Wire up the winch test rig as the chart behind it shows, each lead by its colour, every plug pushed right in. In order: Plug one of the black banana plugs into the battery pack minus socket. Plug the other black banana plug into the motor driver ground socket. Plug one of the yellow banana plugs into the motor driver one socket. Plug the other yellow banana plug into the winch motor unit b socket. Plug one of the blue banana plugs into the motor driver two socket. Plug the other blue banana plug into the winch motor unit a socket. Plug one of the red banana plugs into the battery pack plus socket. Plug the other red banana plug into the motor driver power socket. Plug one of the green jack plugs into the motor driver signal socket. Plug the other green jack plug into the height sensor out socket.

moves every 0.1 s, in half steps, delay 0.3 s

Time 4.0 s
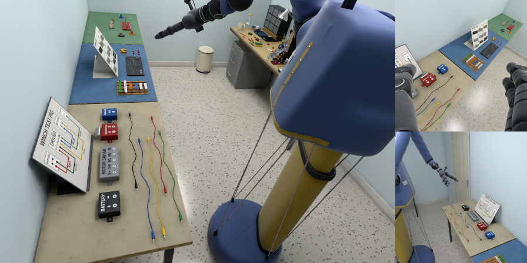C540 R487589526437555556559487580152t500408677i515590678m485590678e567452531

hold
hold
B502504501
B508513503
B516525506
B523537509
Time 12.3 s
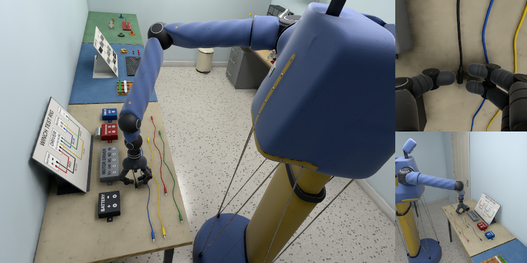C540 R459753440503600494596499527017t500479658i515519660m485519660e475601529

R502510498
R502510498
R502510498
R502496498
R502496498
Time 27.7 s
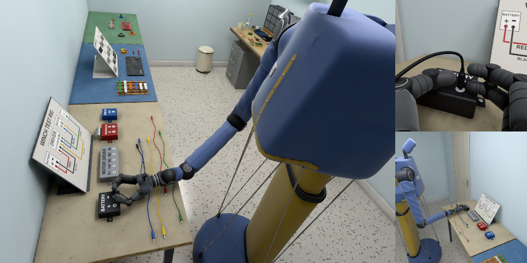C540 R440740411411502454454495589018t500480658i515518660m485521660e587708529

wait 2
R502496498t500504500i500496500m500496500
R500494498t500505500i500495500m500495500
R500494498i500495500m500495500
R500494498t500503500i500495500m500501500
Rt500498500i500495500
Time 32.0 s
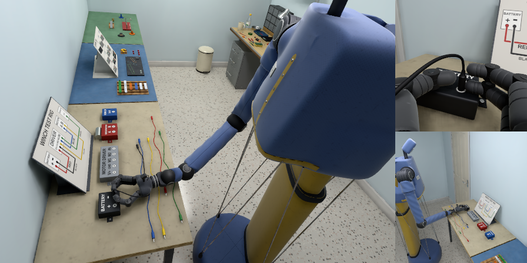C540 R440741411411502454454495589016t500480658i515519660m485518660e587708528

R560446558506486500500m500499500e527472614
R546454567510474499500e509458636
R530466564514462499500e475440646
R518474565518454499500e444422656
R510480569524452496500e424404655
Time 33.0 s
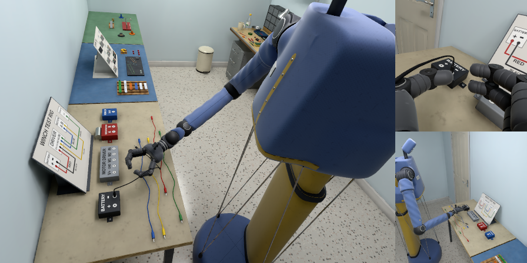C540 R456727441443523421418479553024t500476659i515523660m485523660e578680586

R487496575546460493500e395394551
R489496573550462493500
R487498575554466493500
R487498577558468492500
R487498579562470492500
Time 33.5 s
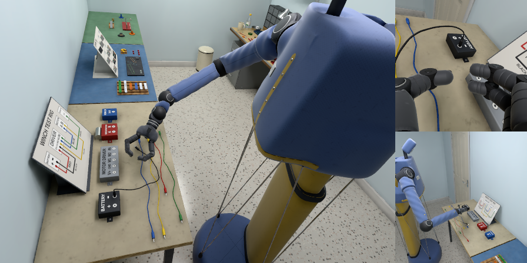C540 R455727461473556422405471513024t500476659i515523660m485523660e555655602

R487500575564474494500
R487506573564478494500
R488512571564480494500e395440451
R488520569566482496500
R490532563566484496500
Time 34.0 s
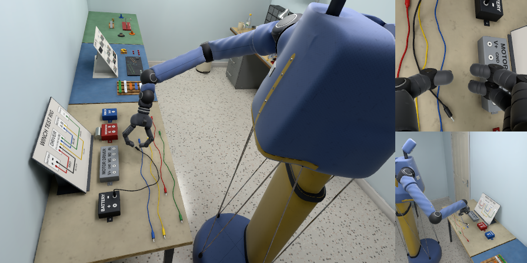C540 R452730482491589455405479477024t500476659i515523660m485523660e532637600

R492546557560488496500e411472422
R493564545544492499500e424462437
R494572530526496500500e439458454
R497564516514500499500e460474466
R498540504e481494479
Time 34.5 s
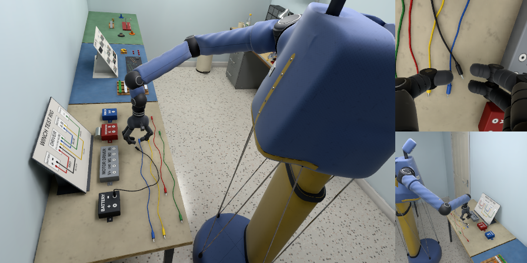C540 R450741500497600501409497460024t500476659i515523660m485523660e510626586

R502518498
hold
hold
hold
hold
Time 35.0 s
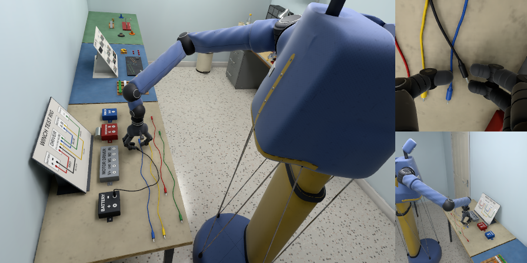C540 R450751502497600507409500459024t500476659i515523660m485523660e505624581

R500496498
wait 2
R502496498
hold
R502496498500498500500
R504498494500480500500
R507498490500456500500
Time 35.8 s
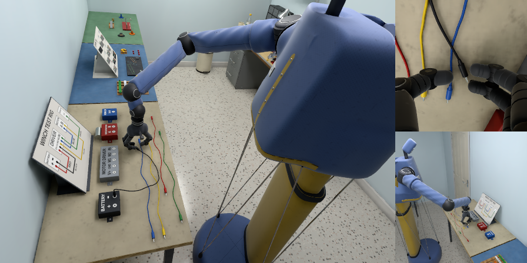C540 R449751502497600507409500459024t500476659i515523660m485523660e505623581

R509498485500444502500
R509498485498444502500
R505498490500462500500e496488502
R504498496500484500500
hold
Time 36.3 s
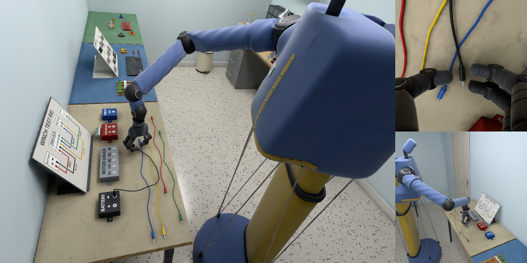C540 R451751500494600505429499430024t500476659i515523660m485523660e505622582

hold
Rt500503500i500498500m500498500
R502498498500502498500t500502499
R502502498t500501500
R502506498t500502499i500498499m500498499
R502508500500502500500t500500501i500499500m500499500
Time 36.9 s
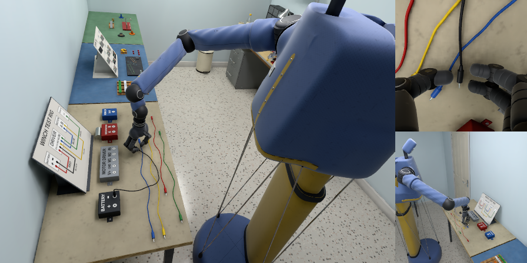C540 R451751500494600504434499425022t500477658i515522660m485522660e504621582

R502508500t500501499i500498499m500498499
R502508498t500500501i500499501m500500501
R502508498t500502499i500499500m500499500
R502508498t500500501i500500501m500500501
R502508498
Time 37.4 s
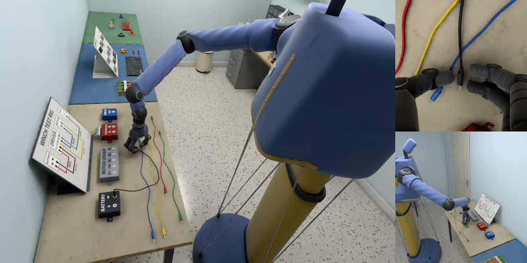C540 R451753500495600504433500426018t500479658i515520659m485519659e504622581

R502508496
R502496498
hold
hold
hold
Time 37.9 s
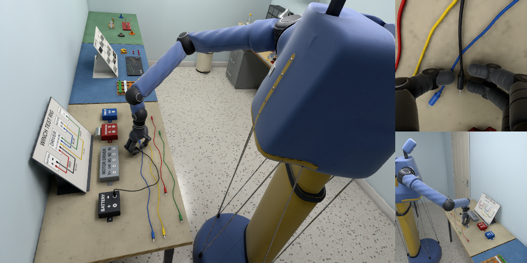C540 R451756500495600504433500426018t500479658i515519660m485520660e505623580

hold
hold
hold
Rt500501501i500498500m500498500
Rt500505500i500495500m500495500
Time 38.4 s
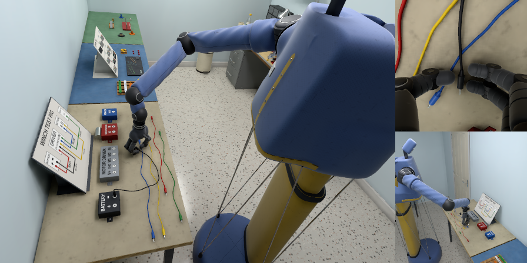C540 R451755500495600504433500426018t500479659i515519660m485520660e505623581

R500500496500498500500i500495500m500495500
R500502496t500504500i500495500m500495500
Rt500503500i500495500m500495500
R502502496t500498500i500495500m500495500
Ri500494500m500495500
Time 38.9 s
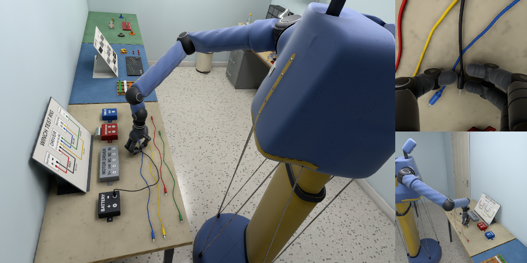C540 R451755500495600504434500425010t500483658i515515660m485515660e504623580

Ri500494500m500500499
R502502498i500494500m500501500
Rt500501501i500499499m500499500
R504504500t500503500i500498498m500496499
hold
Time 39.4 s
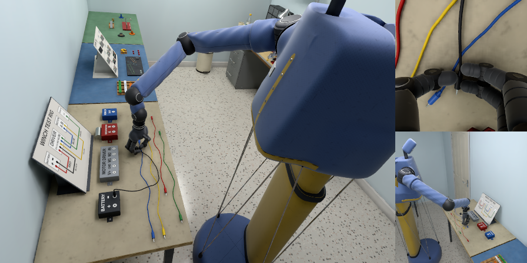C540 R451756499495600504434500425004t500482657i515507661m485510660e504623580

Rt500503500
hold
hold
R502494498
R502488498
R502478498
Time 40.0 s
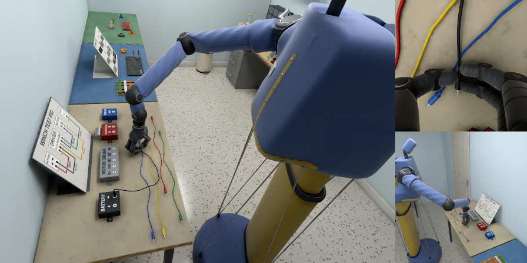C540 R451756499495600504434500425003t500483657i515507660m485510660e504623580

R502470498t500504498i500497498m500496498
R502466498502500502500i500496498m500495498
R504470500t500505498
R504482498i500496498
R502492498t500506497i500496498m500494497
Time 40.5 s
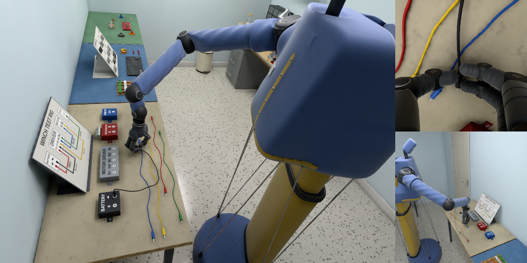C540 R451751499495600504434500425002t500483658i515506660m485510660e504621582

hold
Rt500507496i500495497m500493496
hold
R502498498
R502504498t500509496i500494497m500491496
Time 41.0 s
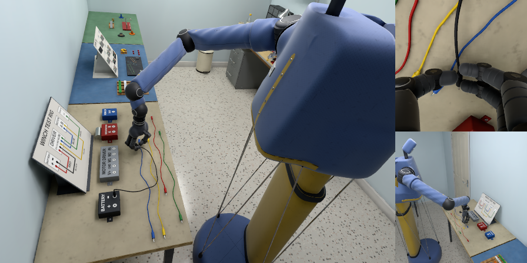C540 R451748499495600505434500425002t500484659i515506660m485510661e504620582

R502508498
R502510498t500510495i500493496m500490495
R502508498
R502508498t500511493i500492495m500489494
R502508498
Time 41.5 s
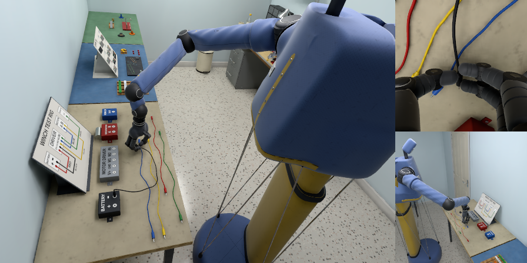C540 R451750499495600505434500425001t500484659i515505660m485510661e504621581

R502510498t500512493i500491495m500488494
R502510500t500513493
R502508500t500513492i500491494m500487493
R502496498t500514492i500490494
Rt500514491i500490493m500486493
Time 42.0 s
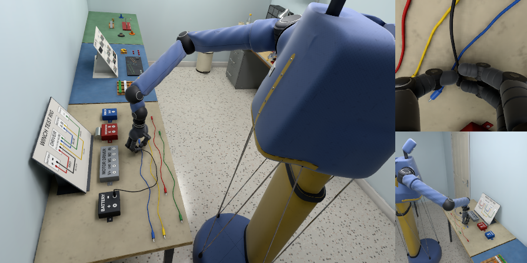C540 R451753499495600505434500425001t500484659i515504660m485510661e504623581

Rt500515491i500489493
Rm500485492
Rt500516490
Ri500488492m500484491
Rm500485491
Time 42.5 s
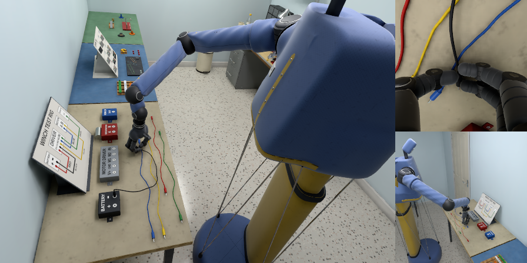C540 R451753499495600505434500425000t500484660i515504661m485510662e505623581

R502496500t500510493i500496495m500492494
R502494500t500499498i500510498m500505497
Rt500493499i500515500m500511498
Rt500491500i500514500m500513499
Ri500512501m500510501
R502496498i500506500m500504501
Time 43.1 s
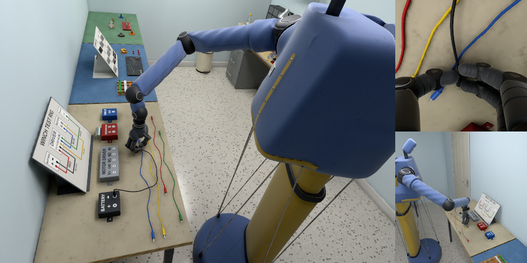C540 R451753499495600505434500425004t500484658i515509659m485512659e505623581

R502494498
R502492498
R502486498
R502480498
R500478498
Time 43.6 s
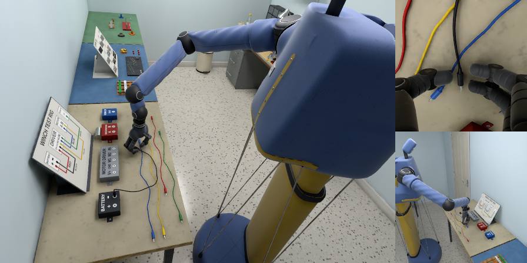C540 R451752499495600505434500425025t500475658i515522660m485523660e505622581

R502480498
hold
R502494498
hold
hold
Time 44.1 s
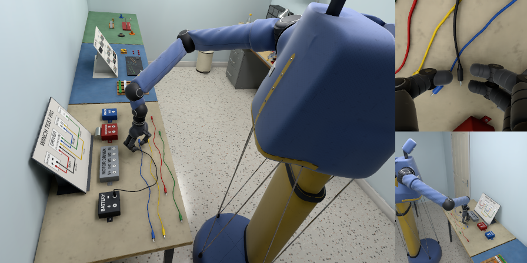C540 R451748499495600505434500425025t500475659i515522660m485523660e504620582

R502496498500498500500t500501500
R502498498500492500500t500504499i500498500m500497499
R502500500500488500500t500503500i500497500m500497500
R500502502500484500500t500504499i500497499m500497499
R500502502500484500500t500499500i500500501m500500501
R502504500t500502499i500498499m500497499
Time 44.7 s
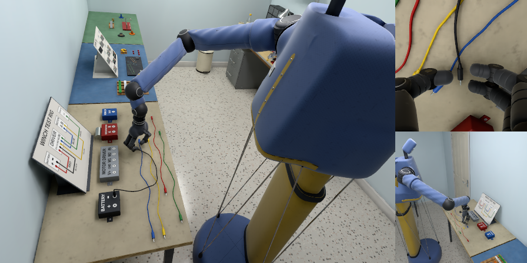C540 R451748499495600504436500423021t500478658i515522660m485521660e504620582

R502506498t500499500i500500501m500500501
R502508496t500502499i500498499m500498499
R502510496t500499501i500500501m500501500
R502510498
R502508500t500499501
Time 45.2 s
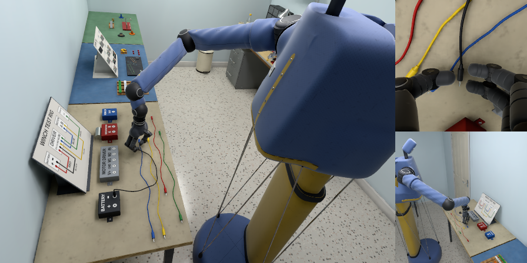C540 R451750500494600504443500418018t500479658i515520660m485519660e505621582

R502508500
R502508498
R502508498
R502508498
R502508498
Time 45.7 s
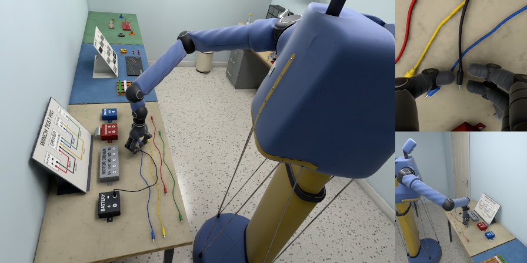C540 R451753500495600504443500418018t500479658i515520660m485520660e505623582

R502508498
R502508498e498500498
R502496498e500502500
Rt500500502
hold
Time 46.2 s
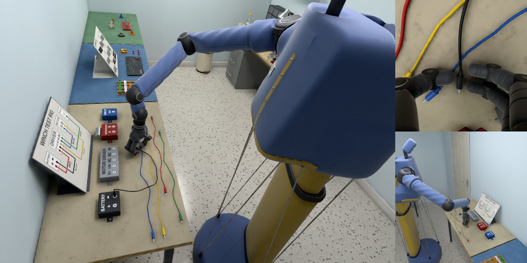C540 R451756500495600504443500418018t500479657i515520660m485520660e505623581

hold
hold
hold
Rt500505500i500495499m500495500
R502498498498498500500i500495500
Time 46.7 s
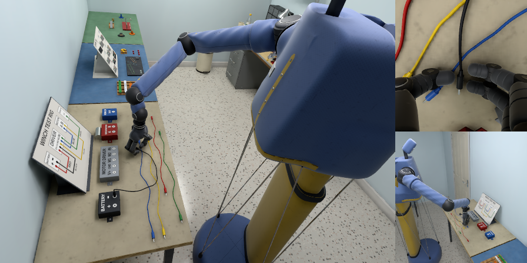C540 R451755500495600504443500418018t500479659i515520660m485520660e505624581

R502500498498496500500i500495500
Rt500503500i500495500m500495500
Rt500503500i500495500
Ri500495500m500495500
R502500496t500503500i500495500m500495500
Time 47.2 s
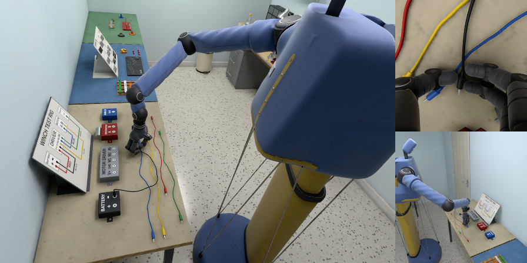C540 R451755500495600503444500417009t500483658i515514660m485515660e506624582

Rt500499500i500494499m500501500
R502502498t500501500i500498499m500499499
Rt500504498i500497498m500496498
Rt500504499m500496499
hold
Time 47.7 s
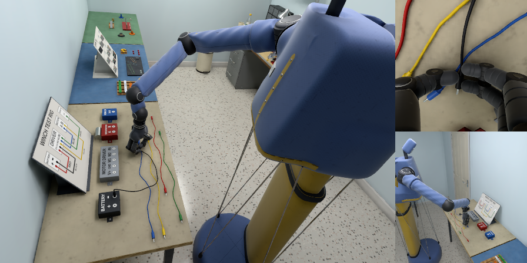C540 R451755500494600503444499417003t500484658i515509661m485512660e506624582

Rm500497499
hold
hold
hold
R502504498
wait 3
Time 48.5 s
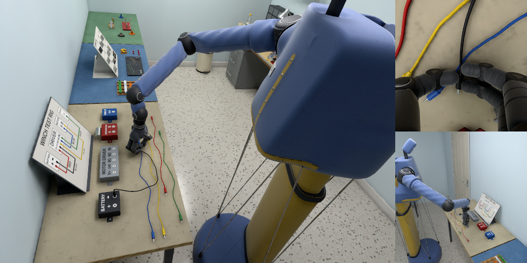C540 R451755500494600503444499417003t500485658i515509660m485511660e506624582

hold
R502494498t500505498i500496498m500496498
R502490498
R502480498
R504468498t500506497i500496497m500494497
R502464498
R502470498
